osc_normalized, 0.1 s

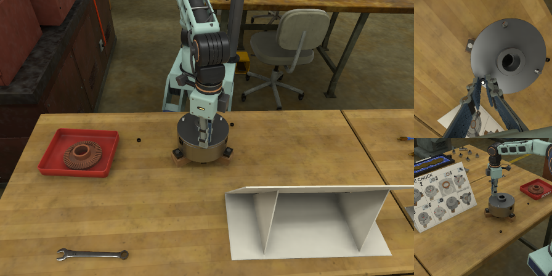R 537 116 1000, 0 1 -100, -98 20 0, 12. Base. Camera 1079 175 1583, -68 -7 -73, -16 99 6

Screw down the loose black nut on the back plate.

[-0.002, 0.002, -0.001, -0.007, 0.000, -0.331, 0.89, 0.000, 0.000, 0.000]
